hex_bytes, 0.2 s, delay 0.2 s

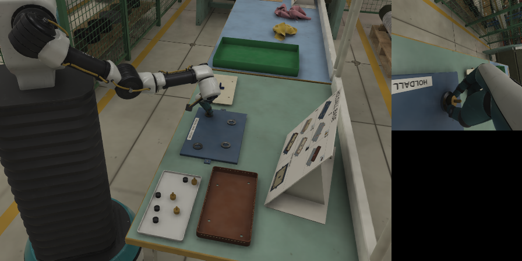R 79 854 1330, 38 89 24, -52 0 85, 6, tips 15 32 124, 15 63 125, 6 44 65, -10 42 57, -22 41 52. Base. Camera 1687, 2 58 81, 100 -3 0

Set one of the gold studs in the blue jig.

800800800800800800DF88027EB8017FF813803800800800800800800800800800800800800
